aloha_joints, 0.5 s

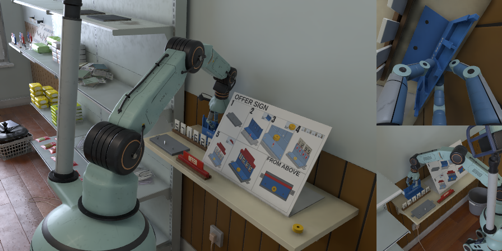R joints -21 45 65 8 54 18, 594 279 930, 8 20 -98, 100 -3 7, 16, tips 0 -17 147, 11 7 147, -15 9 147. Torso joints 263. Base. Camera -404 -780 1527, 57 72 -38, 79 -61 3
[-0.371, 0.784, 1.135, 0.133, 0.940, 0.320, 0.11, 0.000, -0.017, 0.147, 0.011, 0.007, 0.147, -0.015, 0.009, 0.147, 0.263, 0.000, 0.000, 0.000]

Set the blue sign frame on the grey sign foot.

[-0.371, 0.784, 1.135, 0.133, 0.940, 0.320, 0.00, 0.000, 0.003, 0.136, -0.015, -0.009, 0.129, 0.009, -0.005, 0.131, 0.263, 0.000, 0.000, 0.000]
